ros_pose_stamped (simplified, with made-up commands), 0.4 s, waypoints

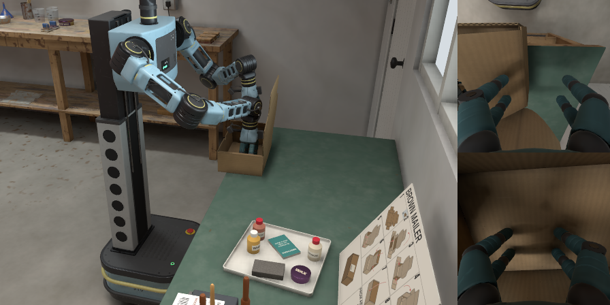R 449 -20 777, 0 0 -100, 1 100 0, 59, tips 18 -38 131, 19 37 131, -19 37 131, -19 -39 131. L 426 154 886, 16 0 -99, -3 100 0, 79, tips 19 50 132, 19 -45 131, -19 -45 132, -19 46 132. Base. Camera 767 -1582 1619, -22 86 -46, 97 25 1
right_pose: {position: {x: 0.4488, y: -0.0202, z: 0.7769}, orientation: {x: -0.003, y: -1.000, z: 0.001, w: 0.000}}
right_gripper: {position: 0.0593}
right_thumb: {thumb_x: 0.0185, thumb_y: -0.0385, thumb_z: 0.1309}
right_index: {index_x: 0.0186, index_y: 0.0371, index_z: 0.1307}
right_middle: {middle_x: -0.0186, middle_y: 0.0371, middle_z: 0.1307}
right_ring: {ring_x: -0.0186, ring_y: -0.0389, ring_z: 0.1308}
left_pose: {position: {x: 0.4257, y: 0.1544, z: 0.8864}, orientation: {x: -0.013, y: 0.997, z: 0.001, w: 0.083}}
left_gripper: {position: 0.0790}
left_thumb: {thumb_x: 0.0189, thumb_y: 0.0502, thumb_z: 0.1317}
left_index: {index_x: 0.0186, index_y: -0.0450, index_z: 0.1314}
left_middle: {middle_x: -0.0186, middle_y: -0.0454, middle_z: 0.1324}
left_ring: {ring_x: -0.0186, ring_y: 0.0459, ring_z: 0.1325}
base: {forward: 0.0000, left: 0.0000, turn_left: 0.000}

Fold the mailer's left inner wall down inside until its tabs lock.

right_pose: {position: {x: 0.4481, y: -0.0219, z: 0.7694}, orientation: {x: -0.003, y: -1.000, z: 0.000, w: 0.001}}
right_gripper: {position: 0.0707}
right_thumb: {thumb_x: 0.0185, thumb_y: -0.0435, thumb_z: 0.1310}
right_index: {index_x: 0.0186, index_y: 0.0428, index_z: 0.1311}
right_middle: {middle_x: -0.0186, middle_y: 0.0430, middle_z: 0.1309}
right_ring: {ring_x: -0.0186, ring_y: -0.0439, ring_z: 0.1307}
left_pose: {position: {x: 0.4276, y: 0.1394, z: 0.8741}, orientation: {x: -0.016, y: 0.999, z: 0.002, w: 0.035}}
left_gripper: {position: 0.0817}
left_thumb: {thumb_x: 0.0189, thumb_y: 0.0440, thumb_z: 0.1319}
left_index: {index_x: 0.0186, index_y: -0.0429, index_z: 0.1312}
left_middle: {middle_x: -0.0186, middle_y: -0.0377, middle_z: 0.1320}
left_ring: {ring_x: -0.0186, ring_y: 0.0386, ring_z: 0.1322}
base: {forward: 0.0000, left: -0.0002, turn_left: -0.001}
